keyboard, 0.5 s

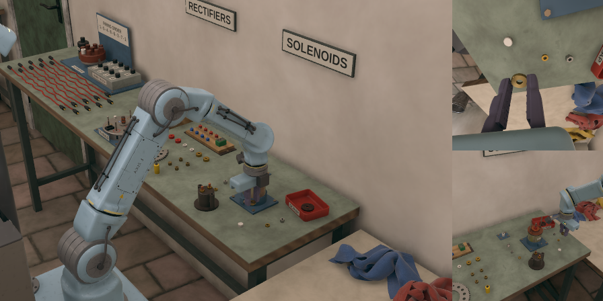R 72 980 1501, -1 100 0, 79 1 61, 21. Camera 1080, 0 48 88, 100 1 0

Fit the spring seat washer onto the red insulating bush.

> d7 r80 w78 x6
